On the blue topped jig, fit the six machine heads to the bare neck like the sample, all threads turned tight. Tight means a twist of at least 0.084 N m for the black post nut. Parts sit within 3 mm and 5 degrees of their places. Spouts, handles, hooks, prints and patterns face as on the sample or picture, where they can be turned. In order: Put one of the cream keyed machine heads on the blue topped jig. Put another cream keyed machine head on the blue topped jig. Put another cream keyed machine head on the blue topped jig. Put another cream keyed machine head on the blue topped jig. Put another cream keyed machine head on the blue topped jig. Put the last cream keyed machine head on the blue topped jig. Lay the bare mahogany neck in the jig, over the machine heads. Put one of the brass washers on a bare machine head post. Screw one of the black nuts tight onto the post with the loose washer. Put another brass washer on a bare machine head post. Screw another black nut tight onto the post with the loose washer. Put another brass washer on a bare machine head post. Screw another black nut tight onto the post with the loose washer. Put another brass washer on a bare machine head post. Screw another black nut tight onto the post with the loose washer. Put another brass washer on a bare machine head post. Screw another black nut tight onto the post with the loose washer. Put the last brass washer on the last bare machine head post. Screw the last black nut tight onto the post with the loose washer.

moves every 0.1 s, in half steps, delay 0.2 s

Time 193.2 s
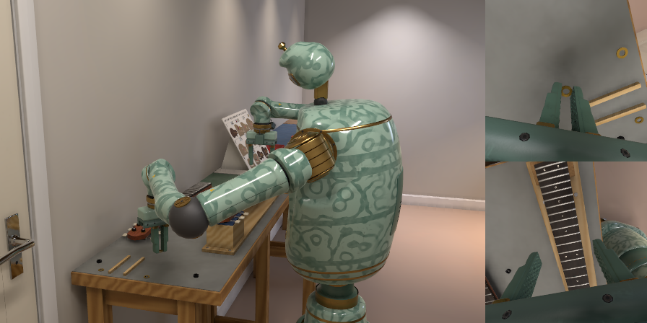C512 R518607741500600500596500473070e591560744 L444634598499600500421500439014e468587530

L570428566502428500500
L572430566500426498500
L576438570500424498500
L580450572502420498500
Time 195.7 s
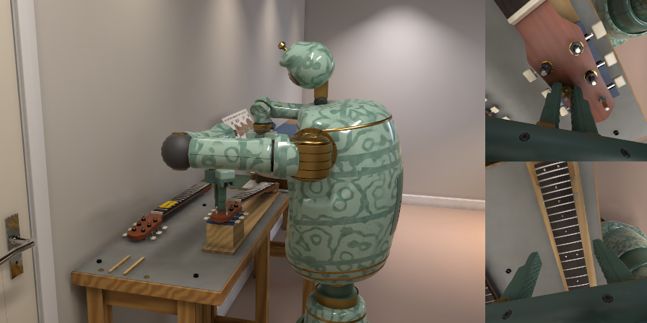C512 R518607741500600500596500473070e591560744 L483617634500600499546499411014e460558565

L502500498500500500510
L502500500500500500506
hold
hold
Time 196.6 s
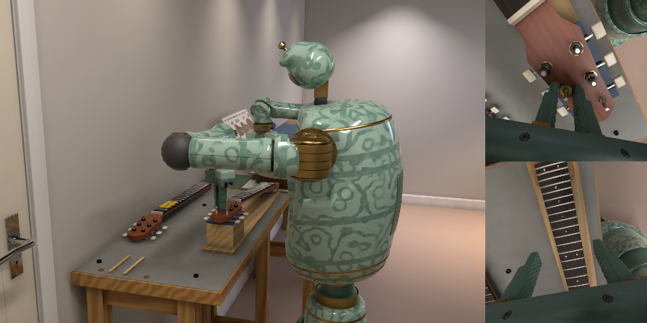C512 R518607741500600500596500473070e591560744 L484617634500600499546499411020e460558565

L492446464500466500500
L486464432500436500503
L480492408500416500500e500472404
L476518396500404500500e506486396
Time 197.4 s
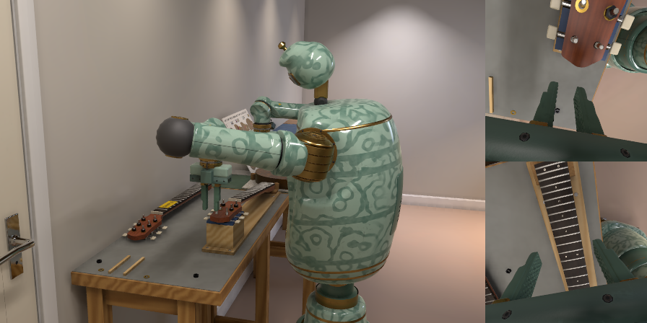C512 R518607741500600500596500473070e591560744 L477612606500600500598500481023e462544539

L478568398500406500500e538538406
L480568402498410500500
L484564420498426500500
L488556442500446500500
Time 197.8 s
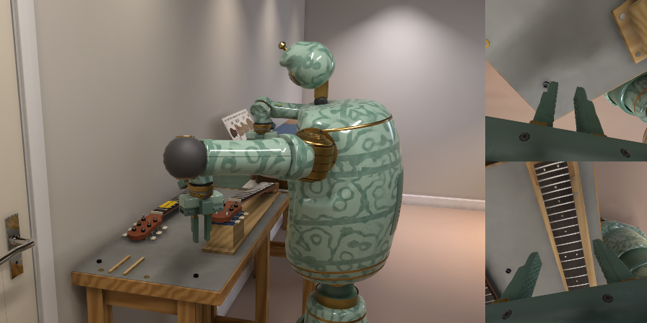C512 R518607741500600500596500473070e591560744 L472627584500600501585500552023e469551516

L494542468500472500500
L498526490498492502500
L500512500
hold
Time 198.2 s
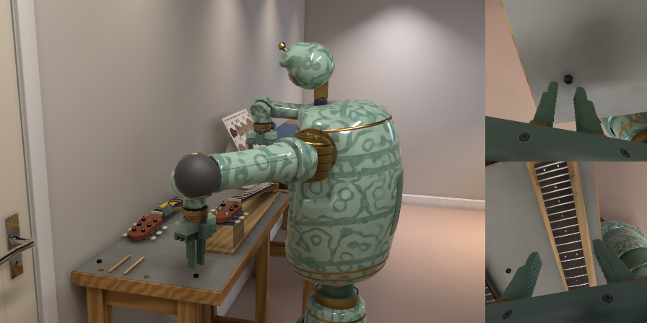C512 R518607741500600500596500473070e591560744 L469638573500600500563499578023e475558505

L500500500
hold
L500500500
L500504502500498500500
L500512506
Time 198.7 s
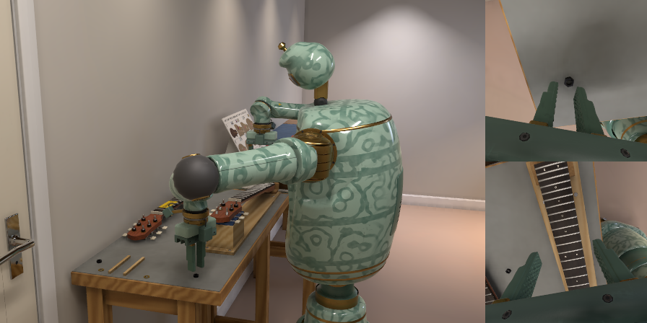C512 R518607741500600500596500473070e591560744 L469639574500600500563500577023e475559505

L500520506500498500500
L502526504
L502522502
L500512500
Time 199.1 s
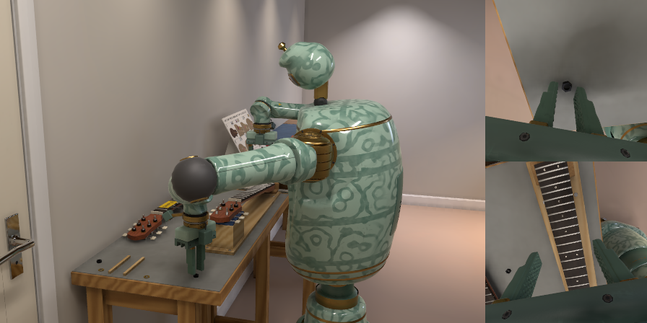C512 R518607741500600500596500473070e591560744 L469642575500600500562500578023e474560507

hold
hold
L500500500502498500477
hold
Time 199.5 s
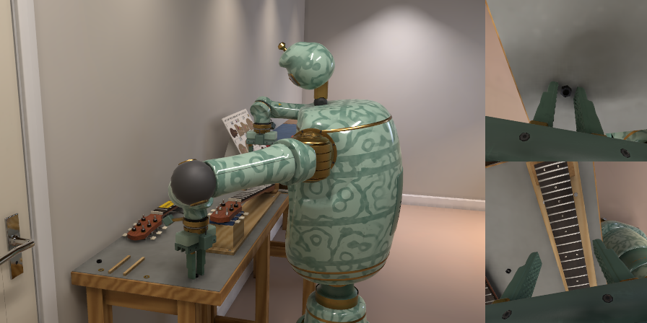C512 R518607741500600500596500473070e591560744 L469645575500600500562500578023e473562508

L500500498500500500500
hold
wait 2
L502490500
L502478504500498500500
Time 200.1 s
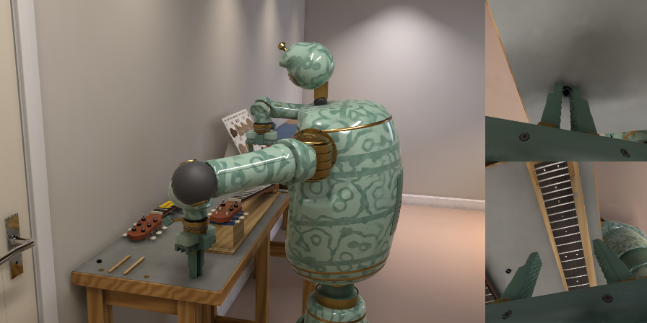C512 R518607741500600500596500473070e591560744 L469645575500600500562500579012e474563507

L504462518500490500500
L510448538500478500500
L516438562500462500500
L518432580500452498500
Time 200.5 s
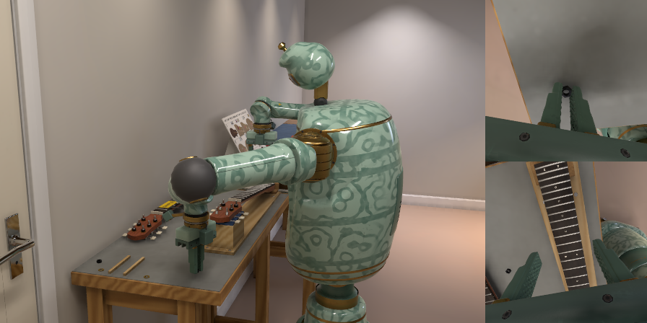C512 R518607741500600500596500473070e591560744 L470640576500600500559500581012e473560508

L520428588500448498500
L522428592502444500500
L522428592502444500500
L522430592502444498500
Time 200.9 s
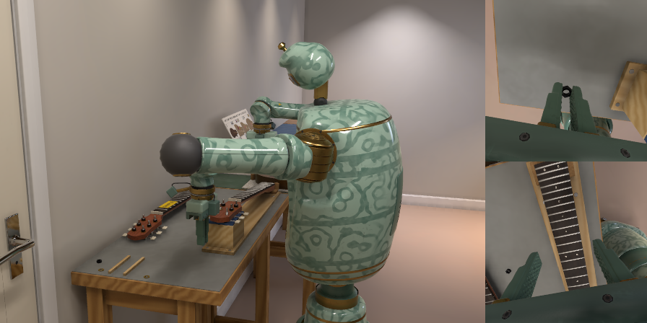C512 R518607741500600500596500473070e591560744 L473626592500600499529501596012e465549524

L524442596502440498500
L524454602502438500500
L524468598500442500500
L522482586502446500500
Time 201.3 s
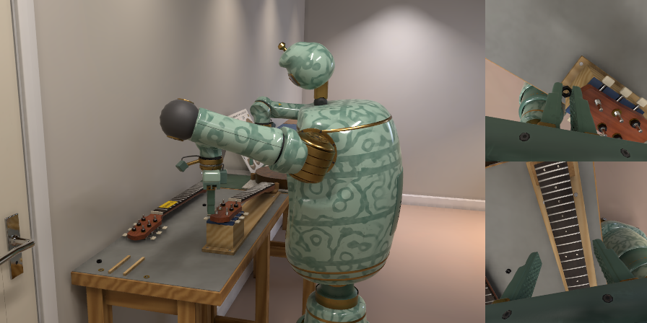C512 R518607741500600500596500473070e591560744 L478611613500600499485501599012e464534546

L514494562502460500500
L508498538502476500500
L504500516502488500500
hold
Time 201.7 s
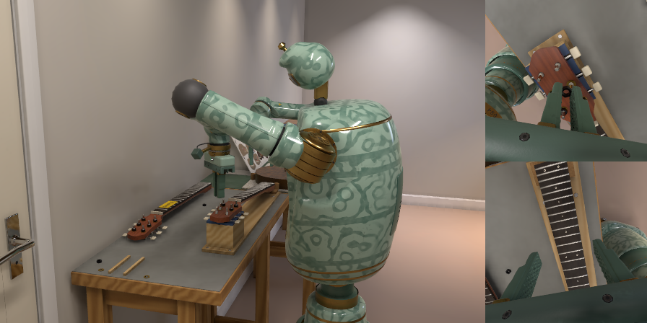C512 R518607742500600500596500473070e591560744 L483607631500600499448501585012e468525566

hold
L500508500
L500516500
L500526498
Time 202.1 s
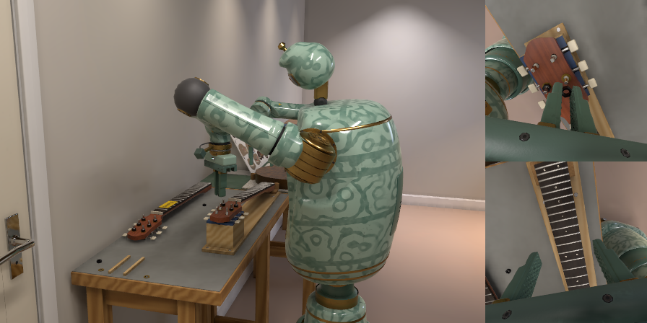C512 R518607741500600500596500473070e591560744 L483607633500600499444500583012e469525568

L500532498
L502530500
L502526500
L500518500
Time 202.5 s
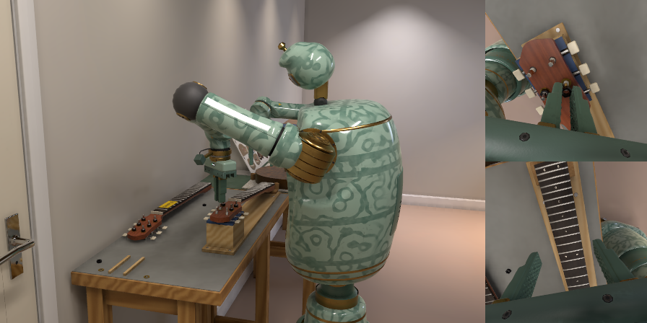C512 R518607741500600500596500473070e591560744 L483612633500600499444501583012e467528569

L500510498
L500504498
L500502498500508500500
L500502500500544500500
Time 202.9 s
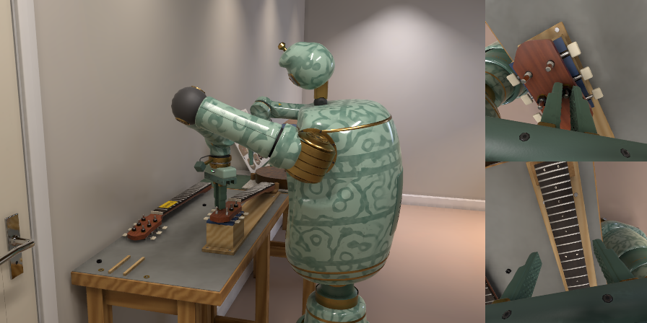C512 R518607741500600500596500473070e591560744 L483616634500600499444501583012e467531570

L500502500500584500500
L500502500500602500500
L500502500500606500500
L500502500500606500500e484550486
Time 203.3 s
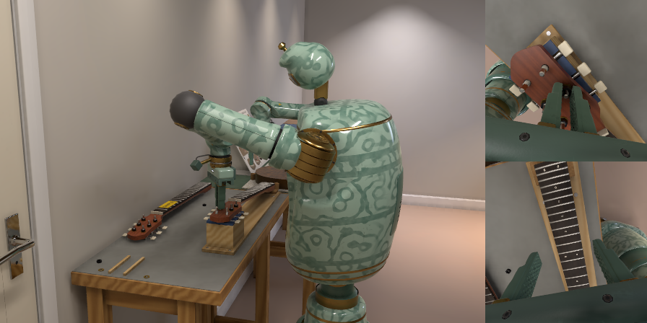C512 R518607741500600500596500473070e591560744 L483616634500600499473501596012e465534569

L500502500500606500500
L502502500500606500500
L502502500500608500500
L500502498498606500500e492544492
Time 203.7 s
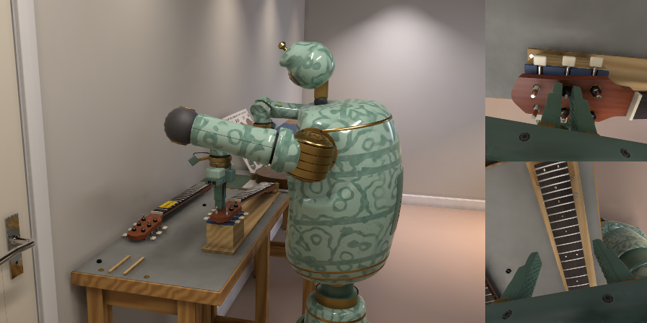C512 R518607741500600500596500473070e591560744 L483616634500600500551500586012e462544567

L500502498498606500500
L500502498500606500500
L502502498500606500500e498546498
L502502498498606500500
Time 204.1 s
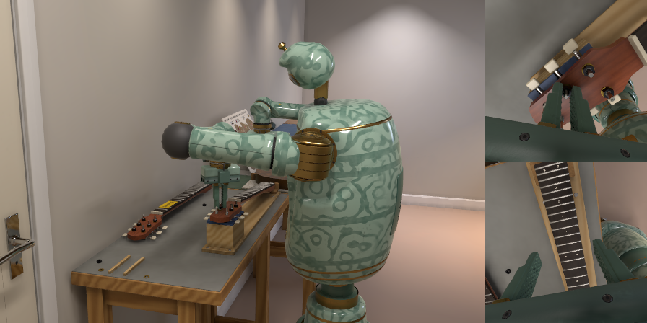C512 R518607742500600500596500473070e591560744 L484616634500600499597500523012e461552566

L500504498498608500500
L500504498498608500500e502544500
L500504498500606500500
L500504498500606500500
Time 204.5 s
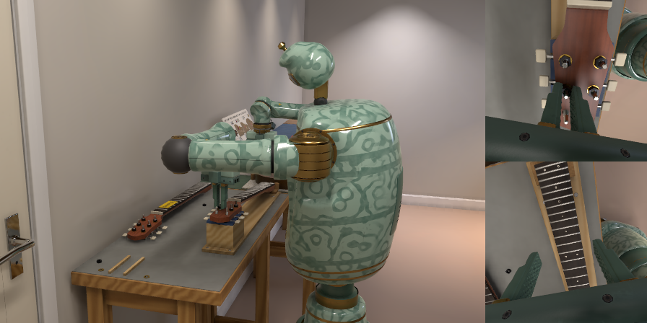C512 R518607742500600500596500473070e591560744 L484616634500600500584500446012e460561565

L502504498498606500500e506544504
L502504498498606500500
L500504498500606498500
L500504498500608498500e510546504
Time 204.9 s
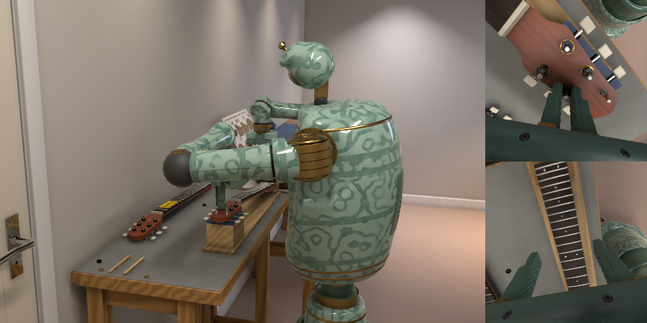C512 R518607741500600500596500473070e591560744 L484616634500600500519500402012e461570565

L500504498498608500500
L500504498498606500500e514544508
L500504498500606500500e510532504
L500504498500606500500e504514500
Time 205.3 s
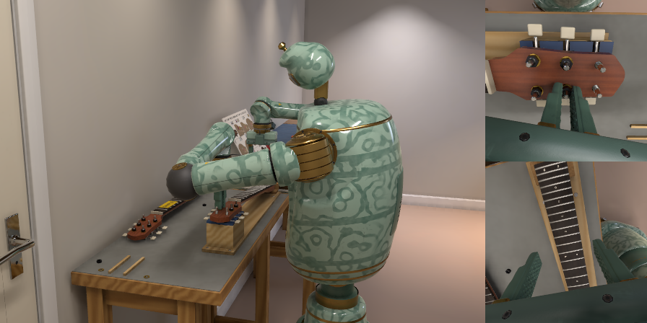C512 R518607741500600500596500473070e591560744 L484616634500600499443500418012e463578567

L500504498500608500500e504508500
L500504498498608498500e502506500
L500504498498606498500e502504502
L500504500500606500500e500504500
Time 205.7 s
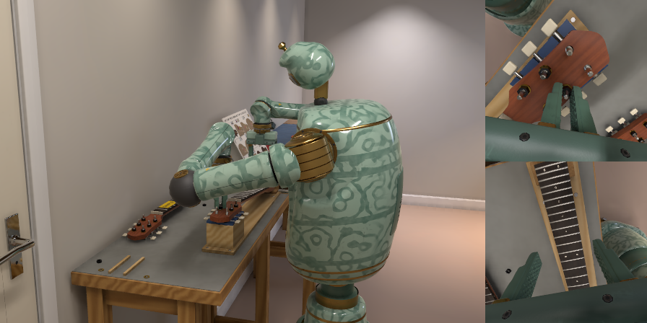C512 R518607741500600500596500473070e591560744 L484616634500600500401500485012e464582567

L500504500500606500500
L500506500500606498500
L502506500500600498500
L502506500500562500500
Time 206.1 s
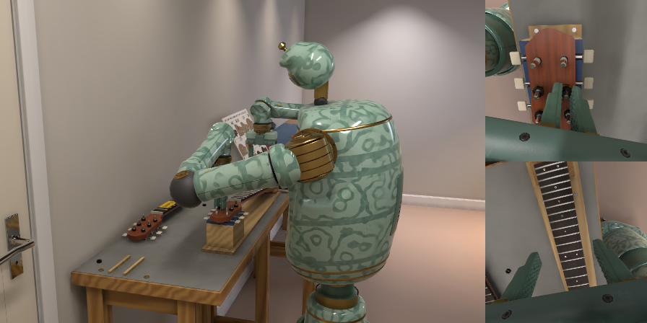C512 R518607741500600500596500473070e591560744 L484616634500600500420500560012e465584568

L502506500500522500500
hold
hold
L502504500500498500510
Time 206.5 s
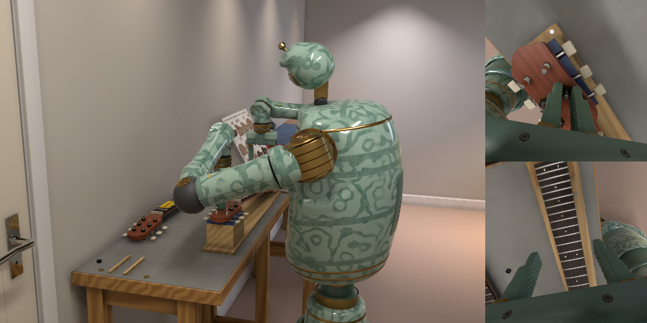C512 R518607741500600500596500473070e591560744 L484616634500600500457500590012e466587569

L502504498500490500508
L500500498500476500500
L500498500500458500500
L500498500500430500500e492480496
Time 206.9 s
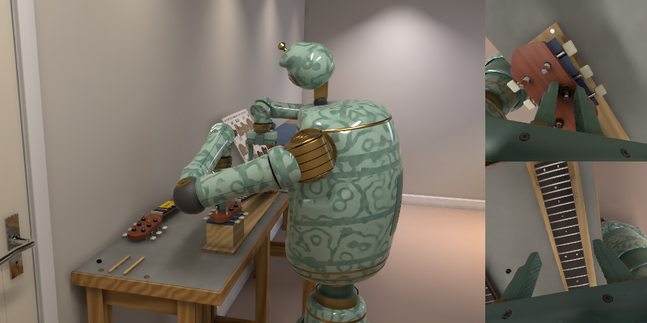C512 R518607742500600500596500473070e591560744 L484617634500600500454500589020e466587568

L500498498500408500500
L500498498500400500500
L500498500502396500500
L500498500502396500500e490466494
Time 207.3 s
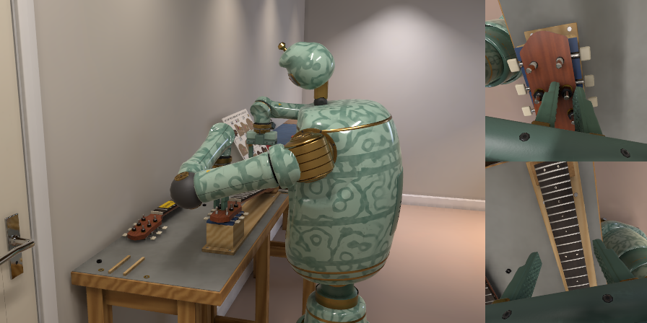C512 R518607742500600500596500473070e591560744 L484617634500600499417501556020e464583567

L500498500500398500500
L500498500500398500500
L500498500500396500500e494464496
L502498498500396500500
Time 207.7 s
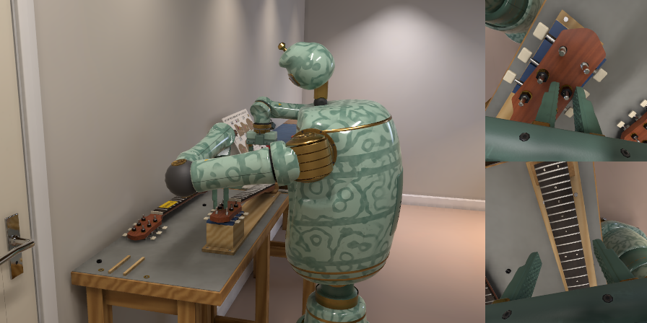C512 R518607741500600500596500473070e591560744 L484617634500600499402500480020e462574566

L502500498500396500500
L500500500500396502500
L500498500500396500500
L500498500500398500500e500466502
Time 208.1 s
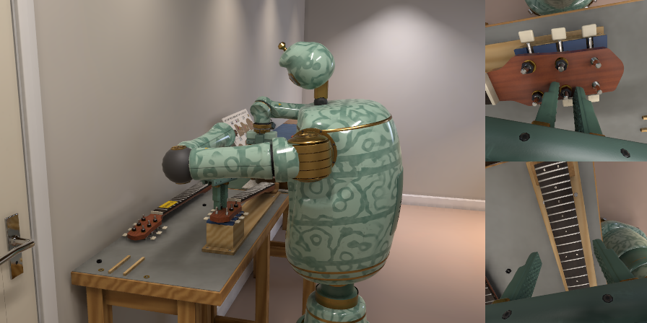C512 R518607741500600500596500473070e591560744 L484617634500600499446500416020e461565565

L500498498500398500500
L502498498500396500500
L502498500500396500500
L500498500500398500500
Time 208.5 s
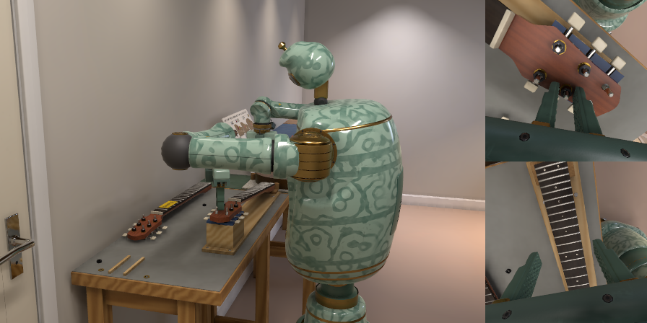C512 R518607741500600500596500473070e591560744 L483617634500600499522499402020e460557565

L500498500500400500500
L500498500500408500500
L500498500500420500480
L500498500500442500500
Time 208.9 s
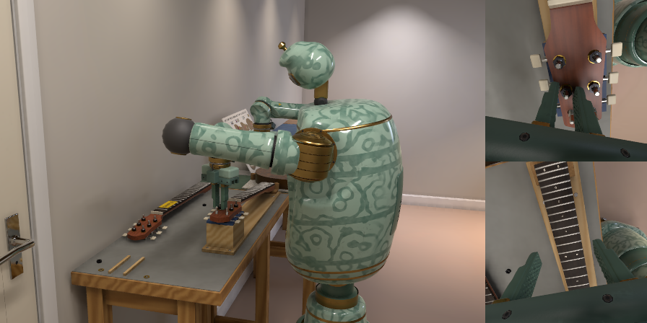C512 R518607741500600500596500473070e591560744 L484617634500600499585499447020e461547566

L500500498500470500500
L500500498500512500500e496512494
L502500498500550500500
L502500500500578500500
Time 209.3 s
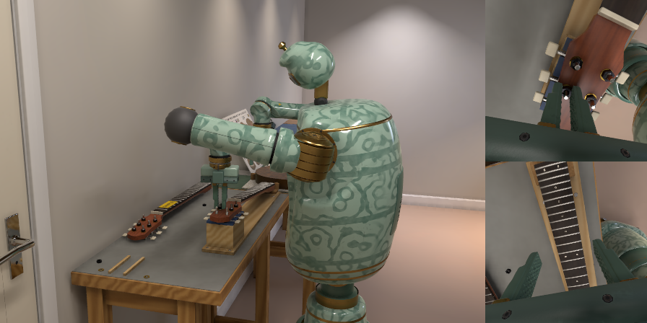C512 R518607741500600500596500473070e591560744 L483617634500600499599500489012e462542567

L500502500500596500500
L500502498500602500500
L500502498500602500500
L500502500500602500500
